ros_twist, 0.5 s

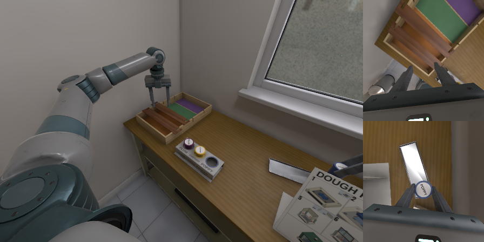R 772 -320 127, 9 25 -96, 95 -31 1, 56. L 617 532 219, 0 0 -100, 63 -77 0, 72. Base. Camera 127 49 653, 63 44 -64, 57 -82 0

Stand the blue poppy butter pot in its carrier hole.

right_twist: {linear: {x: -0.059, y: 0.219, z: 0.014}, angular: {x: 0.01, y: 0.00, z: -0.01}}
right_gripper: {position: 0.049}
left_twist: {linear: {x: 0.000, y: 0.000, z: 0.000}, angular: {x: 0.00, y: 0.00, z: 0.00}}
left_gripper: {position: 0.072}
cmd_vel: {linear: {x: 0.000, y: 0.000}, angular: {z: 0.000}}
